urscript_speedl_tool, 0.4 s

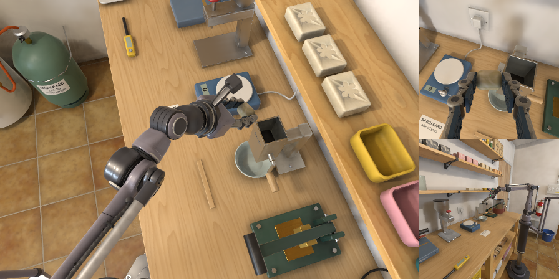R 81 574 317, 62 64 45, 58 1 -81, 39. Camera 867, 1 92 40, 100 -1 0

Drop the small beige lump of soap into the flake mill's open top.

speedl(in_tool([0.049, 0.136, 0.058, -0.22, -0.01, 0.17]), a=5)
rq_move(186)
